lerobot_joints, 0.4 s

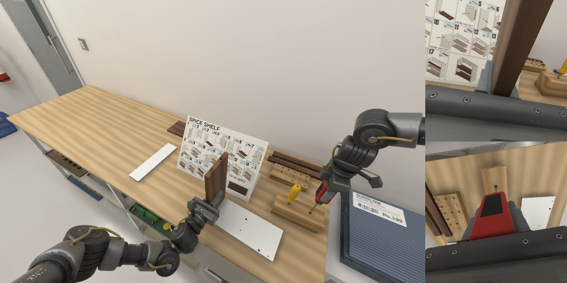R joints 106 60 -126 111 -66 0 78, 440 -436 218, 0 0 -100, -87 49 0, 42. L joints 42 11 -115 78 60 -17 -130, 532 -67 135, 78 -63 0, -63 -78 1, 15. Torso joints 931. Base. Head -6 42. Camera 134 -9 774, 74 -7 -67, -10 -100 0
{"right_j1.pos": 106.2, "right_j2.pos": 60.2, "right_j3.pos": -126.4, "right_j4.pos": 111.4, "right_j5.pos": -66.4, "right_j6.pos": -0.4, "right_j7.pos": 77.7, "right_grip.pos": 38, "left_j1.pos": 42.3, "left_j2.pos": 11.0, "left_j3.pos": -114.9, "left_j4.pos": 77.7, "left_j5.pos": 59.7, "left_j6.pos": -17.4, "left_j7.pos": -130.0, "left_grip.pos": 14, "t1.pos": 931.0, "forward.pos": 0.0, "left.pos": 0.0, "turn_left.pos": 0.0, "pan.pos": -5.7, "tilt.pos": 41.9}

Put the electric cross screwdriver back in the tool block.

{"right_j1.pos": 98.2, "right_j2.pos": 60.0, "right_j3.pos": -123.9, "right_j4.pos": 108.5, "right_j5.pos": -62.8, "right_j6.pos": -4.3, "right_j7.pos": 75.4, "right_grip.pos": 29, "left_j1.pos": 42.2, "left_j2.pos": 11.1, "left_j3.pos": -114.7, "left_j4.pos": 77.7, "left_j5.pos": 59.4, "left_j6.pos": -17.5, "left_j7.pos": -129.1, "left_grip.pos": 0, "t1.pos": 932.5, "forward.pos": 0.0, "left.pos": 0.0, "turn_left.pos": 0.0, "pan.pos": -5.7, "tilt.pos": 41.9}
